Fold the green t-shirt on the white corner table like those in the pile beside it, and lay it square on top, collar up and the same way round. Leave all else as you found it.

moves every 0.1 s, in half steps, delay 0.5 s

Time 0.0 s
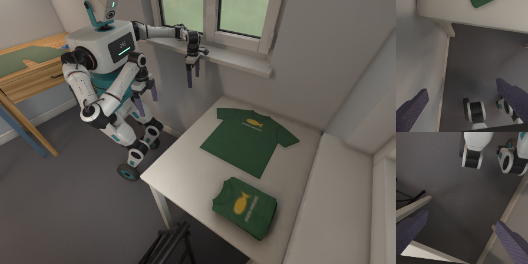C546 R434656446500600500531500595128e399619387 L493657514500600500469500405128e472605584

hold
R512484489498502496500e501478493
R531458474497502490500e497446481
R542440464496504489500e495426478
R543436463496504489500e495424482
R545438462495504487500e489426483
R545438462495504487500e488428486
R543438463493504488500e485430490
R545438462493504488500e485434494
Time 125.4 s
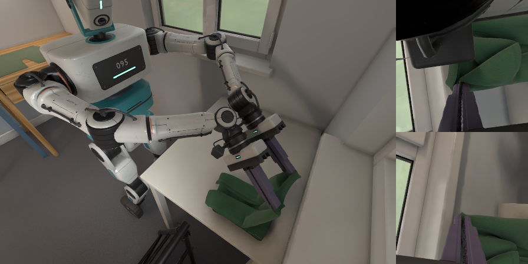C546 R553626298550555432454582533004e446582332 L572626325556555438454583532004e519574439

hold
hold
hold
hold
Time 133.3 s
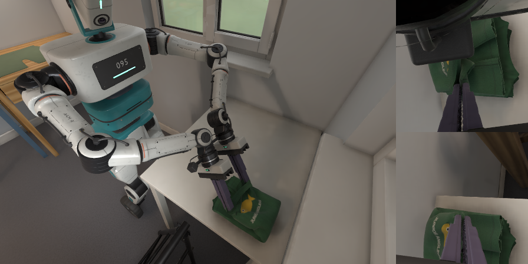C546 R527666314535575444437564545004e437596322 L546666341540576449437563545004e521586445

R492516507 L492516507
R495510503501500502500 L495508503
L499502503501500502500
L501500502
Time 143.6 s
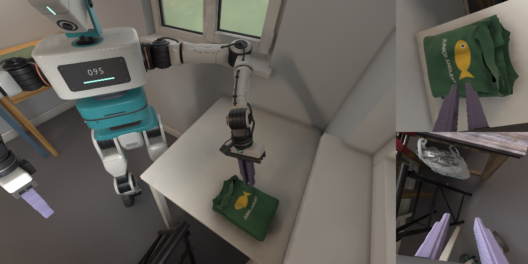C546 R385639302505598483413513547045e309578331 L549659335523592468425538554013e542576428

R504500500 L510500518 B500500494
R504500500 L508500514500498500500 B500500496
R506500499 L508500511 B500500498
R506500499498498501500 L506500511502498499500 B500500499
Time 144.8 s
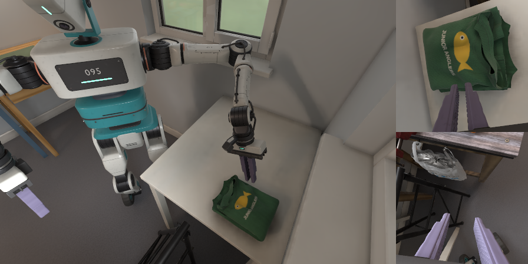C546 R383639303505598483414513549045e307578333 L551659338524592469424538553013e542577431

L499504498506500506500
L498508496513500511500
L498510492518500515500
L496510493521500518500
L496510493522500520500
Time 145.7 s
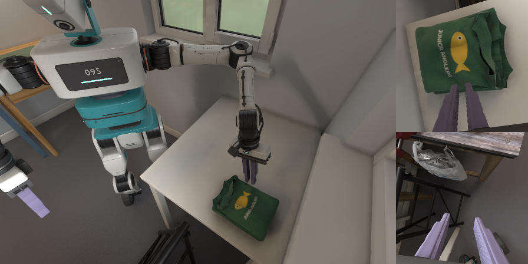C546 R383639303505598483414513549045e307578333 L551661337512598484420519557013e542576423

L497508495514500513500
hold
hold
L500498500500500500500
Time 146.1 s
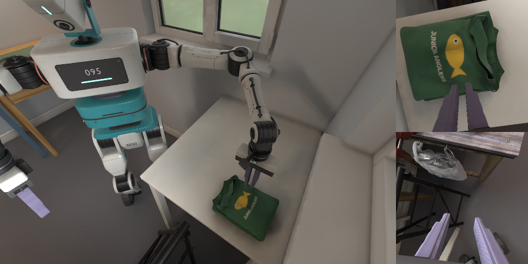C546 R383639303505598483414513549045e307578333 L550663336499600498419500558013e539577408

hold
hold
L500502500
L500506500
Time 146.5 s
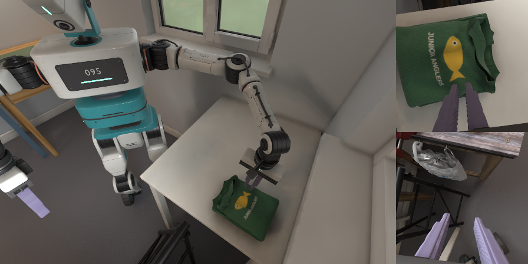C546 R383639303505598483414513549045e307578333 L549665335493600505419491558013e536579402

L497510499
L495510498
L496510500
L496510500
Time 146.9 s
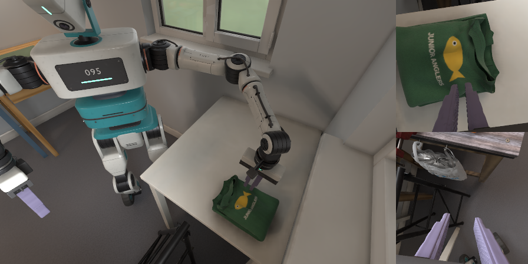C546 R383639303505598483414513549045e307578333 L549665335493600505419491558013e536579402

L497510499
L497512499
L497512499
L497510499
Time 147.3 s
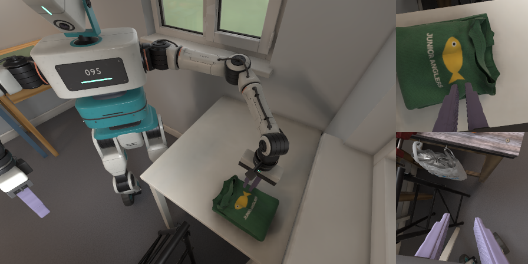C546 R383639303505598483414513549045e307578333 L549667335493600505419491558013e536580402

L499510498
L500512500
L498512501
L498510501
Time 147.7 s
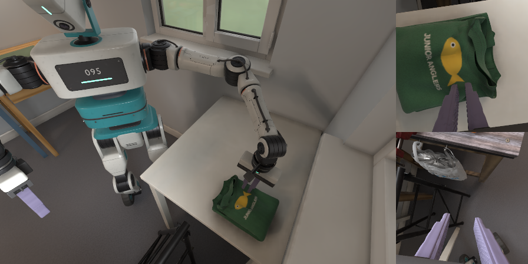C546 R383639303505598483414513549045e307578333 L548669335493600505419491558013e536581401

L499510498
L500512500e498498496
L500512500
L500510500
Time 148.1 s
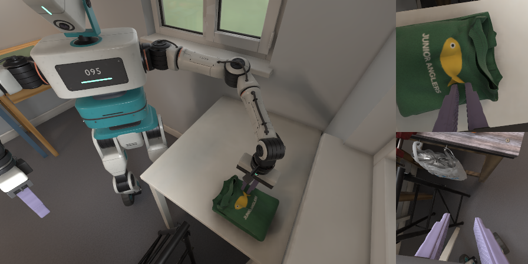C546 R383639303505598483414513549045e307578333 L548672335493600505419491558013e536582401

L500512500
L500512500
L501514502
L501516502
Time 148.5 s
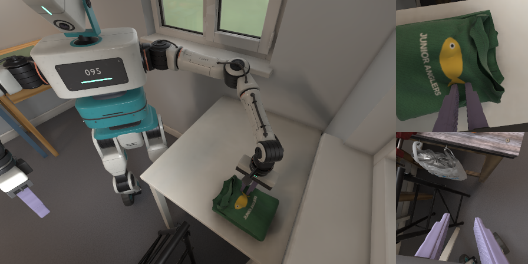C546 R383639303505598483414513549045e307578333 L547674334493600505419491558013e535582400

L500500500
hold
hold
hold
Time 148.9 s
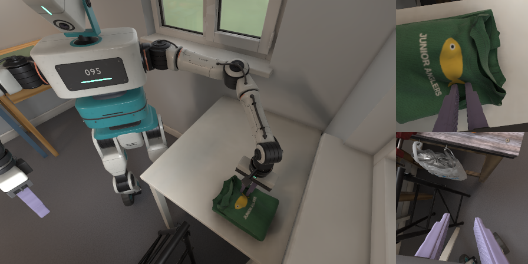C546 R383639303505598483414513549045e307578333 L547676334493600504419492558013e535583400

hold
hold
hold
hold
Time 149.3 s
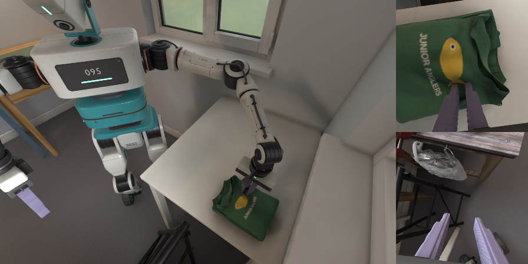C546 R383639303505598483414513549045e307578333 L547675334493600505419491558013e535583400

hold
hold
hold
hold
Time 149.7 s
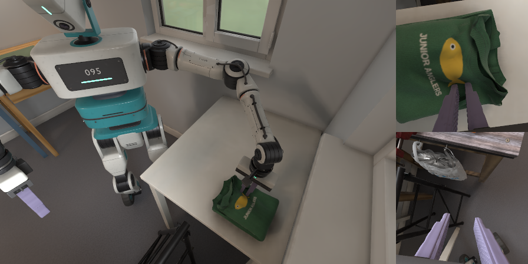C546 R383639303505598483414513549045e307578333 L547675334493600505419491558013e535583400

L501504502502500499504
L499504503502500499512
L497502504
L495502507500500500521
L495504507
L494504506499498498508
L492504507
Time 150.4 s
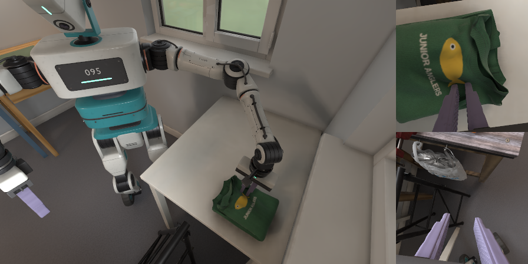C546 R383639303505598483414513549045e307578333 L547675334493600505419491558013e535583400

L492504507498500496509
L492504507498500496500
L495504507498500496509
L492504507498500496500
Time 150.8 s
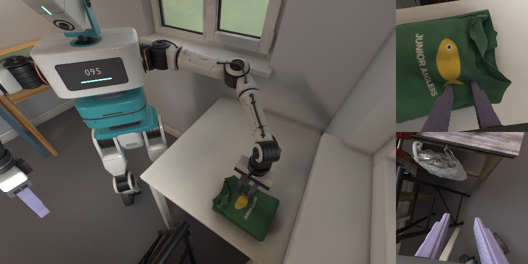C546 R383639303505598483414513549045e307578333 L546675335494600505419492558041e536582402

L492504507498500496508
L490504508498500496500
L492504507498500496509
L493504508498500496500
